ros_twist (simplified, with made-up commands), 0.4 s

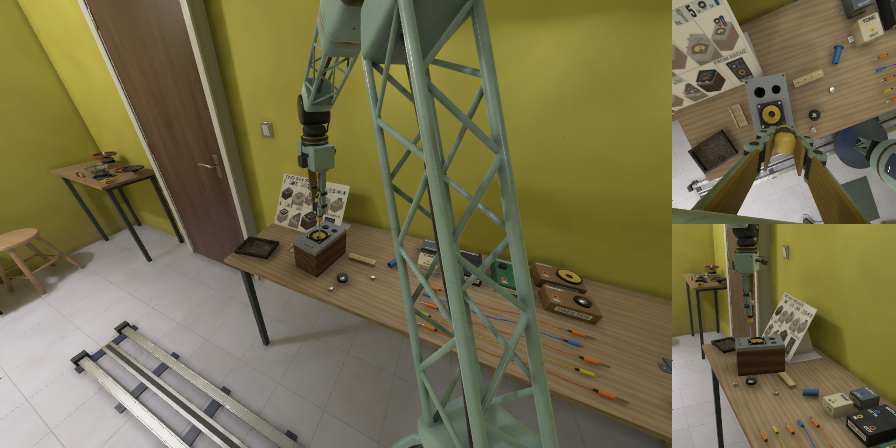R 791 -71 311, 0 0 -100, -98 -19 0, 31. Base. Head -24 32. Camera 62 174 722, 77 -34 -54, -40 -92 0

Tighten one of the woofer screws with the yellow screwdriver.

twist: {linear: {x: -0.004, y: 0.002, z: 0.000}, angular: {x: 0.00, y: 0.00, z: -1.53}}
gripper: {position: 0.022}
cmd_vel: {linear: {x: 0.000, y: 0.000}, angular: {z: 0.000}}
head: {pan: 0.00, tilt: 0.00}
